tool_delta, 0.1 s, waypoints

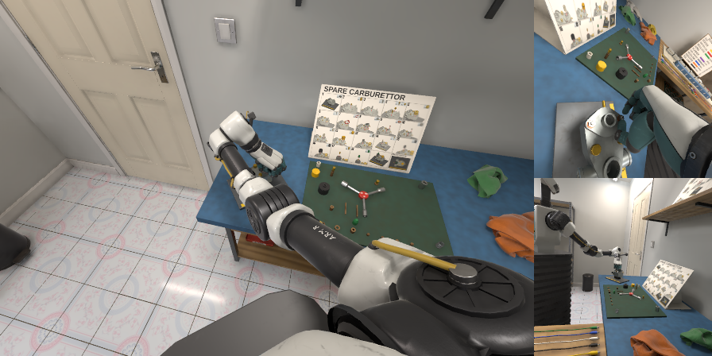R 17 595 530, -1 100 -1, 98 1 -21, 4, tips 17 33 106, 18 61 108, 7 43 74, -10 40 66, -21 39 60. Base. Head -26 49. Camera 694, 0 76 65, 100 0 0

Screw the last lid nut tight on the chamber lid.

R501500501500501476499t500499499i500500500m500500500r500500500l500500500 E501500
